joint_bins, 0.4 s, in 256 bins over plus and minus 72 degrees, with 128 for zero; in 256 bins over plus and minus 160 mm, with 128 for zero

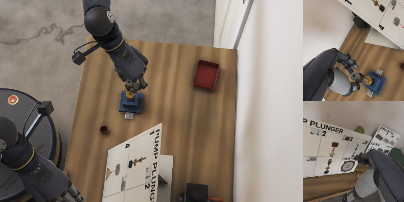R joints 97 14 -74 81 -120 93 -118, 622 -8 311, 0 0 -100, 100 0 0, 96, tips 15 -12 123, 21 106 124, 4 106 125, -13 107 122, -28 104 102. L joints 90 77 -92 118 61 -62 49, 513 341 148, -1 1 -100, -100 -1 1, 24, tips 15 -27 124, 24 -67 126, 6 -65 124, -10 -41 58, -22 -41 53. Torso joints 719. Base. Camera 927 -73 1360, -25 31 -92, 77 64 1

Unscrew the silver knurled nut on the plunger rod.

128 128 128 128 128 128 128 255 128 128 128 128 128 128 128 128 128 128 128 128 128 128 128 125 129 132 108 184 142 30 68 128 129 129 128 128 128 129 127 129 128 129 131 127 128 130 128 128 128 128
